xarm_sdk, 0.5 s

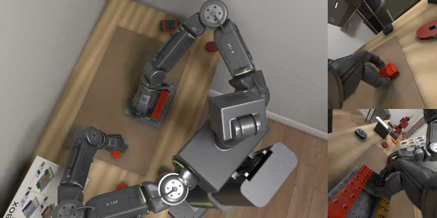R 344 27 76, -1 0 -100, -32 95 0, 27, tips 12 18 104, 20 57 105, 5 57 105, -9 36 47, -18 35 42. L 321 216 29, 0 0 -100, 74 67 0, 27, tips 13 -19 104, 20 -59 105, 6 -59 105, -9 -34 53, -18 -33 48. Base. Camera 137 322 1346, 12 -27 -96, -73 -67 10
right.set_servo_cartesian([344.2, 27.2, 76.2, 179.9, -0.4, -161.5])
right.set_gripper_position(281)
right.move_thumb(12.3, 17.8, 104.2)
right.move_index(19.8, 57.0, 105.4)
right.move_middle(5.1, 57.2, 104.9)
right.move_ring(-8.7, 36.2, 46.7)
right.move_little(-18.4, 35.1, 42.3)
left.set_servo_cartesian([321.3, 215.9, 29.0, 180.0, 0.0, 132.3])
left.set_gripper_position(286)
left.move_thumb(12.6, -18.9, 104.4)
left.move_index(19.7, -58.6, 105.1)
left.move_middle(5.7, -58.5, 104.8)
left.move_ring(-8.7, -33.8, 53.0)
left.move_little(-17.7, -32.9, 48.2)
base.move(0.0, 0.0, 0.0)

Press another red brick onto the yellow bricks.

right.set_servo_cartesian([343.8, 26.5, 68.1, 179.9, -0.5, -161.4])
right.set_gripper_position(108)
right.move_thumb(19.3, 60.5, 83.2)
right.move_index(16.7, 34.9, 96.9)
right.move_middle(4.1, 37.2, 95.9)
right.move_ring(-8.7, 36.2, 47.7)
right.move_little(-18.4, 35.1, 43.3)
left.set_servo_cartesian([321.2, 215.7, 29.4, 180.0, 0.0, 132.3])
left.set_gripper_position(126)
left.move_thumb(13.6, -33.6, 100.5)
left.move_index(18.8, -49.7, 103.2)
left.move_middle(4.6, -49.5, 102.4)
left.move_ring(-8.7, -33.7, 50.1)
left.move_little(-17.5, -32.9, 45.3)
base.move(0.0, -0.1, 0.0)
